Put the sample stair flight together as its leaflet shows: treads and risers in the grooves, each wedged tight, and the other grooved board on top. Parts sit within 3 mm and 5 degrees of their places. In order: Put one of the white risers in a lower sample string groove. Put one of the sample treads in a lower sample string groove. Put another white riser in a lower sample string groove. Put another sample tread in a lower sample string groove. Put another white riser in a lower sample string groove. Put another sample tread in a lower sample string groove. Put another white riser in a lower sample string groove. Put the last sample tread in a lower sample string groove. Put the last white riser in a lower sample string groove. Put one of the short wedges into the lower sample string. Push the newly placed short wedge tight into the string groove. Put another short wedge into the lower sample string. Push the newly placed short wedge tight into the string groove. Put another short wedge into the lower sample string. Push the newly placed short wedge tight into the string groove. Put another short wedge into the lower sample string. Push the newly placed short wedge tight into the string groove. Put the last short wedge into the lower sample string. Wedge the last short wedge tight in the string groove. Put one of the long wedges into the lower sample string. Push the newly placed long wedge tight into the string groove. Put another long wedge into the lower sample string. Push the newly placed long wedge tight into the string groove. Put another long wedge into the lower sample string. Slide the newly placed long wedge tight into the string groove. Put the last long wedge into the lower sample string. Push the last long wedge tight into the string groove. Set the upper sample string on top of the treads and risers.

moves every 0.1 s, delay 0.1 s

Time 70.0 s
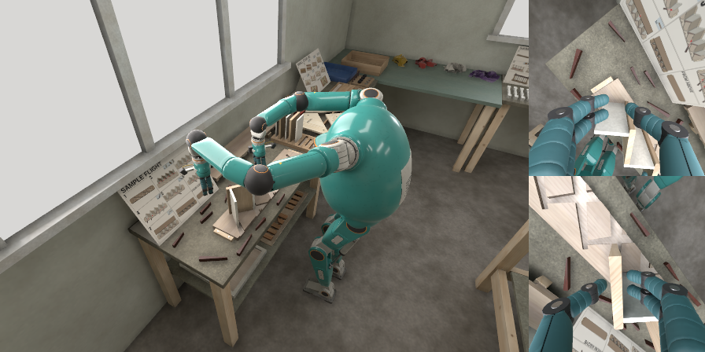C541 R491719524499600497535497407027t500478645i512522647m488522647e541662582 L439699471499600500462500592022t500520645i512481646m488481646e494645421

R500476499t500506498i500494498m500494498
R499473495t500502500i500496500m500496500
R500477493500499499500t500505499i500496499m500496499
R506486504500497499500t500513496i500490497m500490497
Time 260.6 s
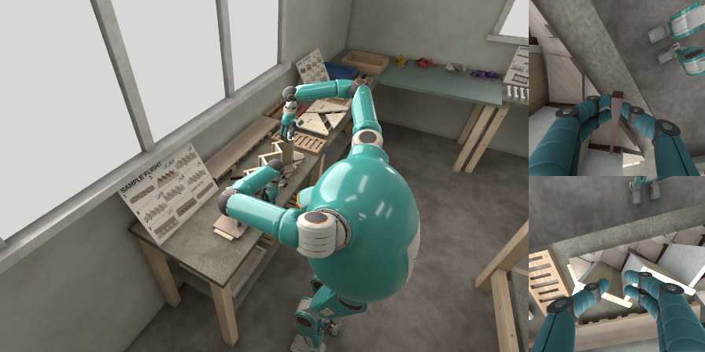C541 R529704566501600500433501425020t500481645i512518647m488518646e602636557 L502746491486599502541508409007t500512645i512487647m488487646e470676427

L504504520501509501500
L501503511
hold
L500500500
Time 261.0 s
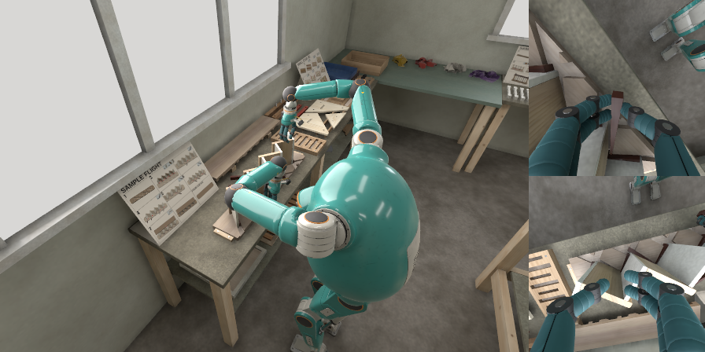C541 R528704566501600500433501425020t500481645i512518647m488518646e602636557 L504747498486599504531509405007t500512645i512487647m488487646e475676433

hold
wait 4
L493503501500500499500
L485506502500499499500
L483507502500498499500
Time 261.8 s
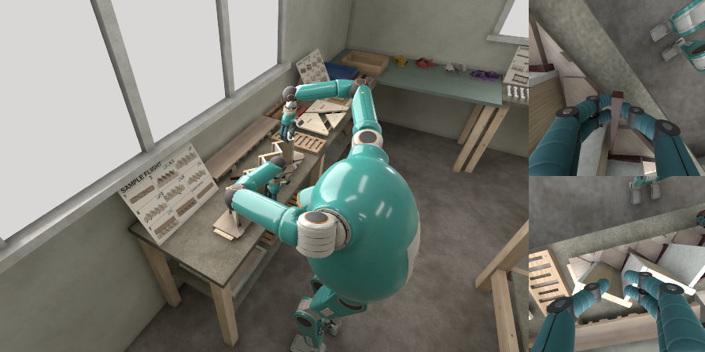C541 R529704566501600500433501425020t500481645i512518647m488518646e602636557 L502748499487599504532508406007t500512645i512487647m488487646e474677432

L484508502500498499500
L490509501
L497509500
L500509500
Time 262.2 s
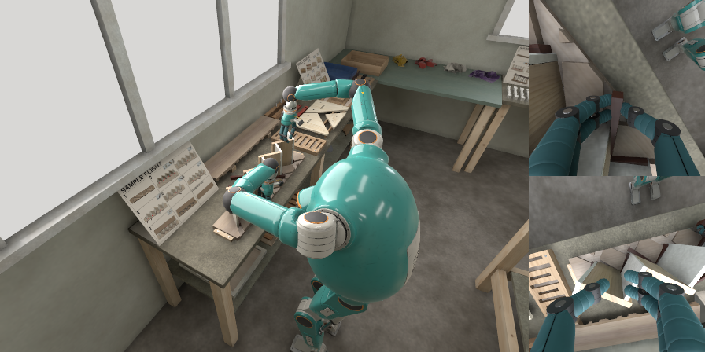C541 R529704566501600500433501425020t500481645i512518647m488518646e602636557 L496752499488599504534508406007t500512645i512487647m488487646e474678430

L500509500
L500506500
hold
hold
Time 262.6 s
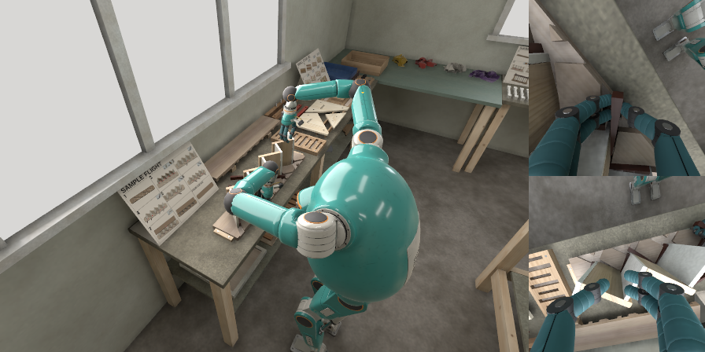C541 R529704566501600500433501425020t500481645i512518647m488518646e602636557 L496754499487599504534508406007t500512645i512488647m488487646e474680431

Lt500483492i500517493m500515494
Lt500494498i500506498m500505498
Lt500501500i500499500m500499500
Lt500502500i500498500m500498500
Lt500503500i500497500m500497500
Lt500504500i500496500m500496500
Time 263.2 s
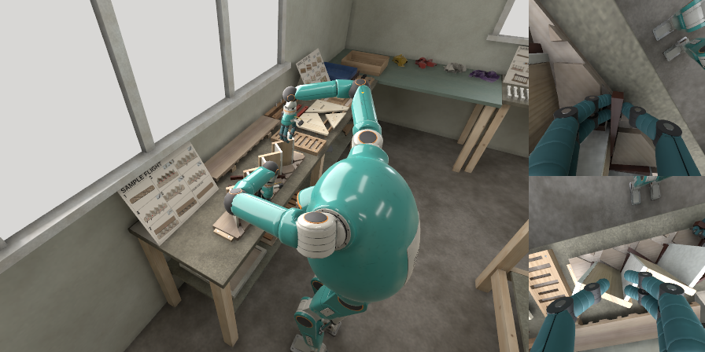C541 R529704566501600500433501425020t500481645i512518647m488518646e602636557 L496755499487599504534508406012t500514646i512486647m488485646e474680431

hold
Li500495500m500499500
Li500495501
Li500494501
hold
Li500494501
hold
Li500493502
L501499501
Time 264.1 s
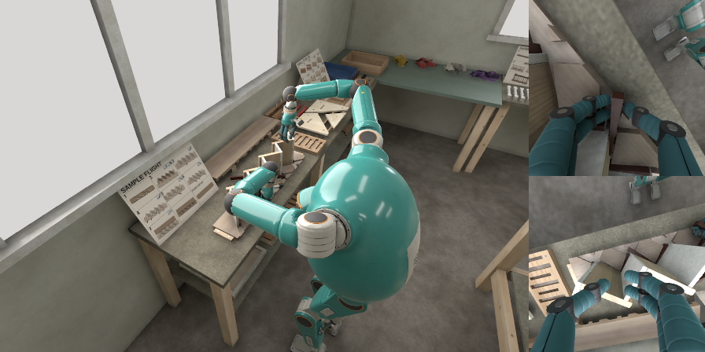C541 R529704566501600500433501425020t500481645i512518647m488518646e602636557 L496755499487599504534508406018t500518646i512484646m488483646e474680430

L505494503499501499500i500493502
L510489504i500493502
L518490502498501498500i500496501
L525494499498502497500t500501500i500502500
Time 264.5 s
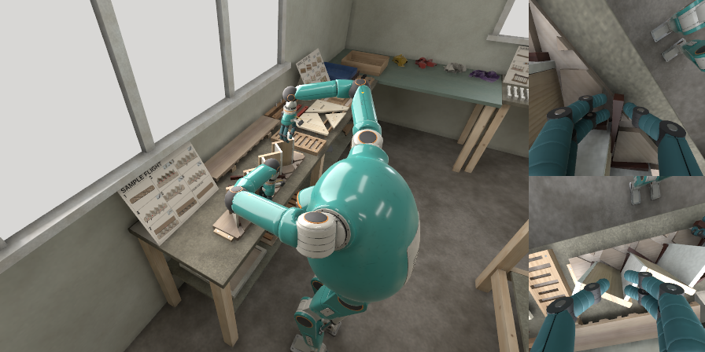C541 R529704566501600500433501425020t500481645i512518647m488518646e602636557 L499751500489599503533507406021t500518646i512477648m488483646e475678432

L525498498498503497500i500504499m500499500
L522503498497503497500i500505499e508507506
L512507498i500503499e506509503
L501510498499501499500
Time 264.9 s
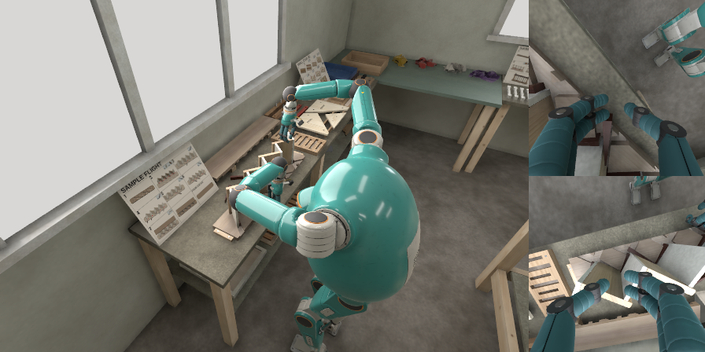C541 R529705566501600500433501425020t500481645i512518647m488518646e602636557 L510752499493600500529502404020t500519646i512481647m488482646e479681435

L494506498499501499500
L490503496
L486500495
L483500494
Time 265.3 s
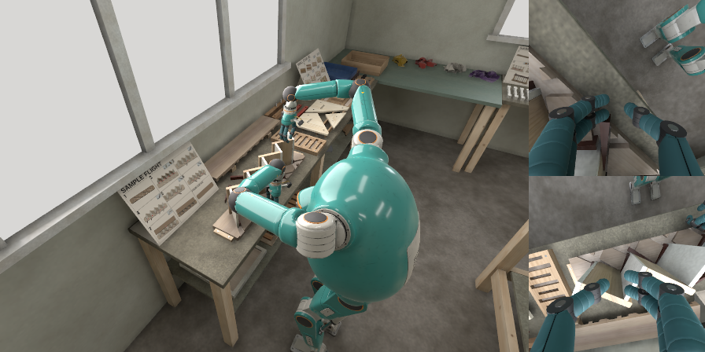C541 R529704566501600500433501425020t500481645i512518647m488518646e602636557 L506754498494600499528501404020t500519646i512482647m488482646e477681433

L481501494
L481501495
L485501496
L488501496
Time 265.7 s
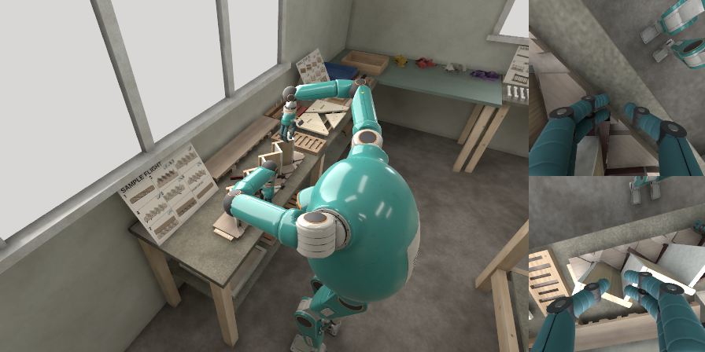C541 R528704566501600500433501425020t500481645i512518647m488518646e602636557 L498754495494600499528501404020t500519646i512482647m488482646e473680429

L492501497
L493501498
hold
L497500499
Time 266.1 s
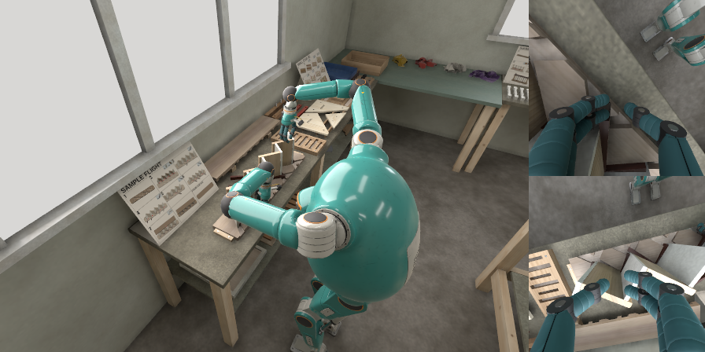C541 R529704566501600500433501425020t500481645i512518647m488518646e602636557 L496754495494600499528501404020t500519646i512482647m488482646e472680428

hold
Lm500500501
hold
hold
hold
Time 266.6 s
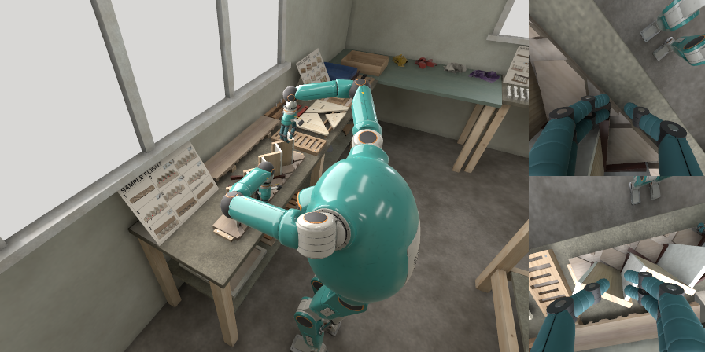C541 R529704566501600500433501425020t500481645i512518647m488518646e602636557 L496754494494600499528501404020t500519646i512482647m488482647e472680427

hold
hold
hold
Lm500499500
hold
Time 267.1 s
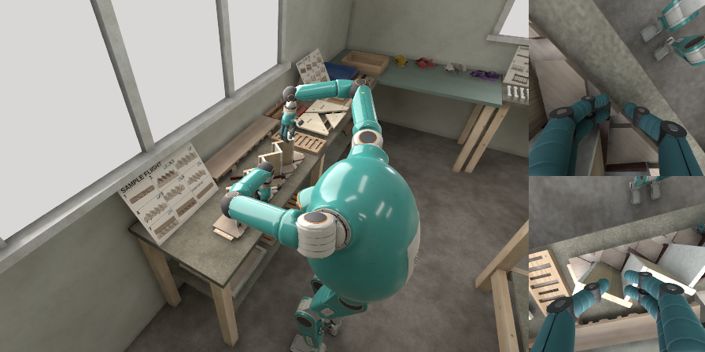C541 R529704566501600500433501425020t500481645i512518647m488518646e602636557 L496754494494600499528501404020t500519646i512482647m488482647e472680427

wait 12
Lm500500499
hold
hold
hold
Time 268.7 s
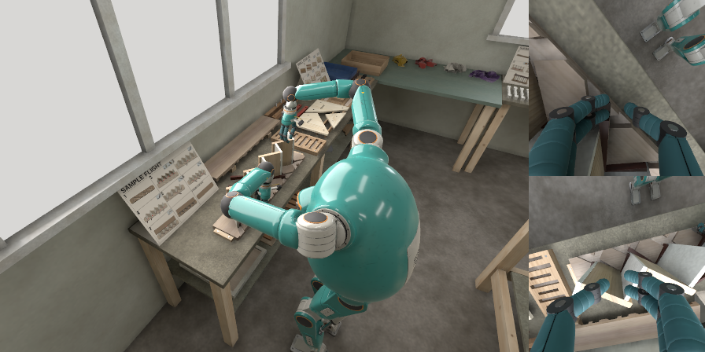C541 R529704566501600500433501425020t500481645i512518647m488518646e602636557 L496754494494600499528501404020t500519646i512482647m488482646e472680427

hold
Lm500499501
hold
hold
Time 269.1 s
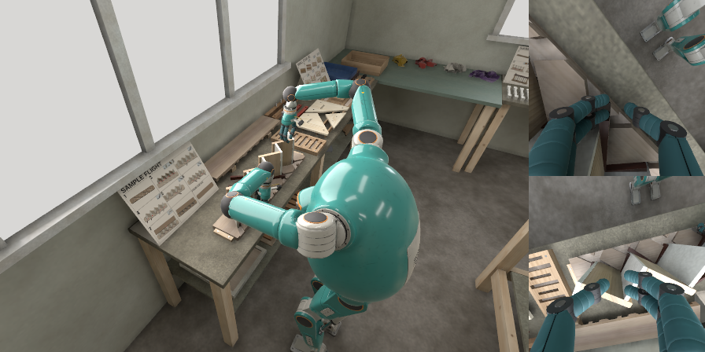C541 R529704566501600500433501425020t500481645i512518647m488518646e602636557 L496754494494600499528501404020t500519646i512482647m488482646e472680427

hold
hold
hold
hold
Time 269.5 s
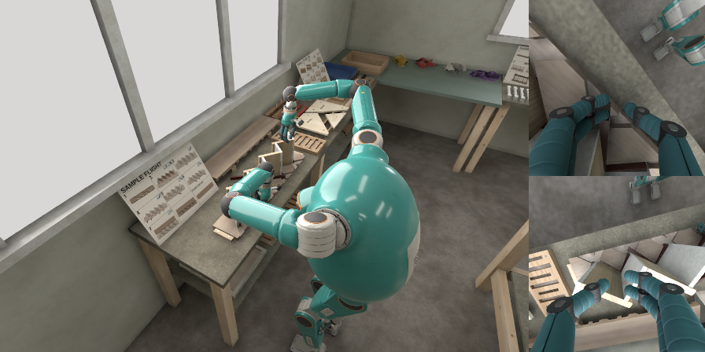C541 R529704566501600500433501425020t500481645i512518647m488518646e602636557 L496754494494600499528501404020t500519646i512482647m488482646e472680427

Lm500500501
hold
hold
hold
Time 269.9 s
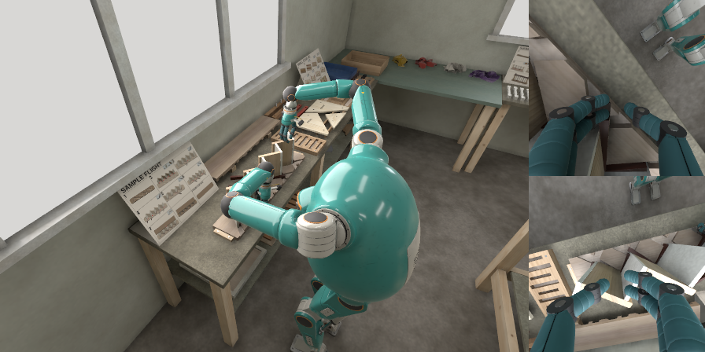C541 R529704566501600500433501425020t500481645i512518647m488518646e602636557 L496754494494600499528501404020t500519646i512482647m488482647e472680427

hold
L506500502t500503500i500498500m500497500
L514497504
L518490504500499500500
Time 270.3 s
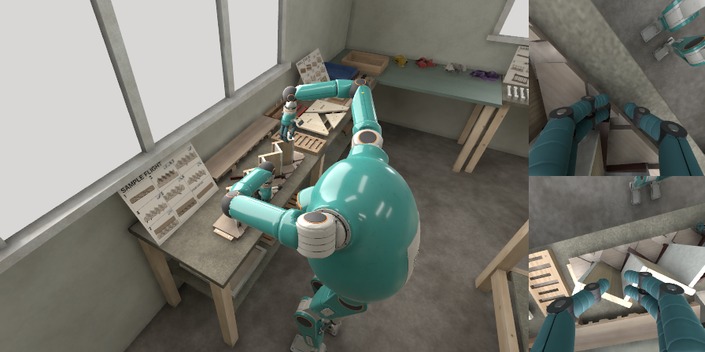C541 R528704566501600500433501425020t500481645i512518647m488518646e602636557 L497754495494600499528501404022t500520646i512481647m488481647e472680428

L517482503
L509476496500498500500
L500473489500497500500
L494472485500496500500
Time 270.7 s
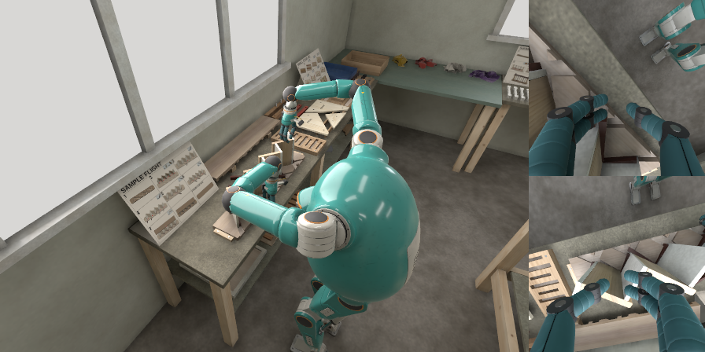C541 R529704566501600500433501425020t500481645i512518647m488518646e602636557 L502744493494600499531501405025t500522646i512480647m488479647e471675429

L492473484500496500500
L491474484499496500500
L491474484499496500500
L490474483500496500500
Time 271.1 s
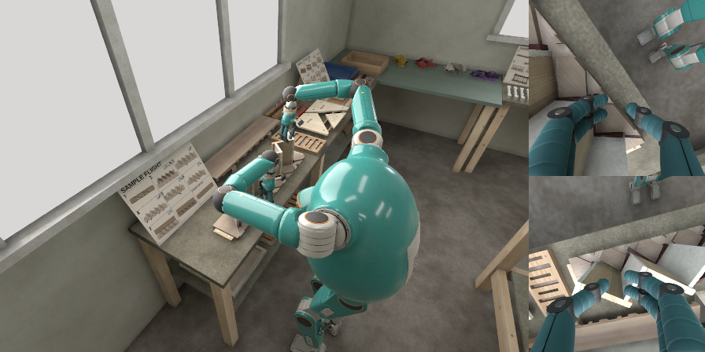C541 R529704566501600500433501425020t500481645i512518647m488518646e602636557 L499733487494600498536501407025t500522646i512480647m488479647e467670424

L489475483500496500500
L489474484499496500500
L490474484499496499500e491490485
L489475484499496500500
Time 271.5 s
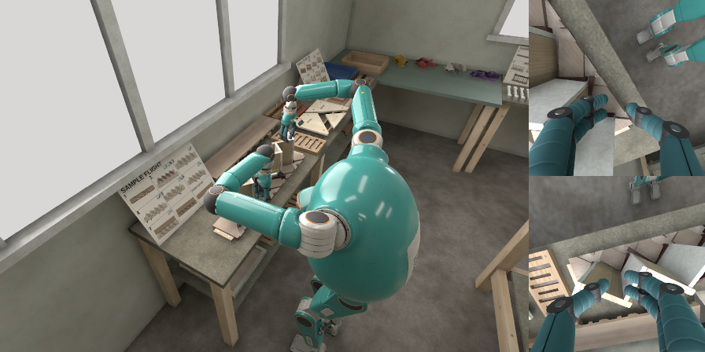C541 R529704566501600500433501425020t500481645i512518647m488518646e602636557 L495722480494600498542501409025t500522646i512480647m488479647e461664417

L488476484499495500500
L487474485500495500500
L486474485500495500500
L485475486499494500500
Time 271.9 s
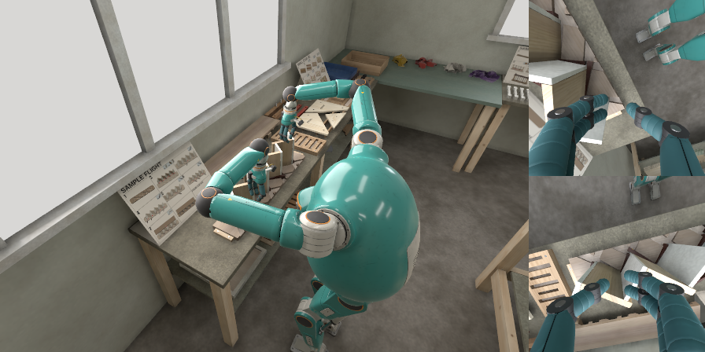C541 R529704566501600500433501425020t500481645i512518647m488518646e602636557 L488709472494600498549501413025t500522646i512480647m488479647e456657408

L484476488499493500500
L481477491499492500500e496482486
L478481494499491500500e498476487
L475489502499490501500e500482494
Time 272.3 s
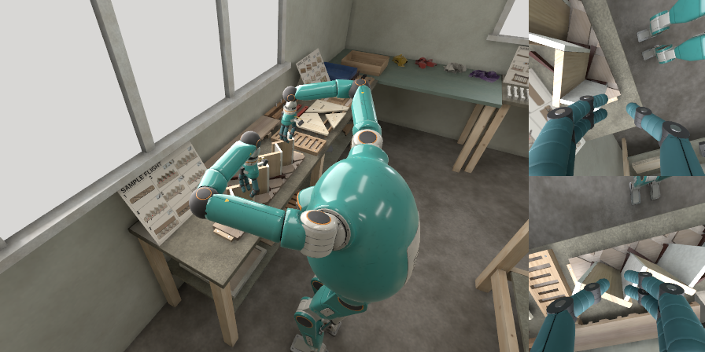C541 R529704566501600500433501425020t500481645i512518647m488518646e602636557 L481700468494600496558500418025t500522646i512480647m488479647e455651403

L474498511499489501500
L474506515499488500500
L474506515500489501500
L479503508500491501500
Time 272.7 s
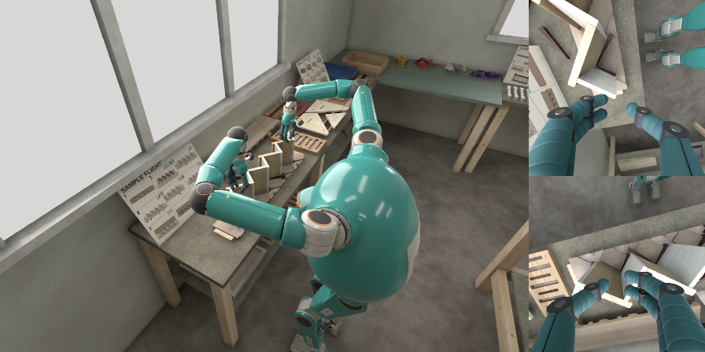C541 R529704566501600500433501425020t500481645i512518647m488518646e602636557 L470700472495600494571499429025t500522646i512480647m488479647e455647403

L485499500500493501500
L492498497
L497499499500499501500
hold
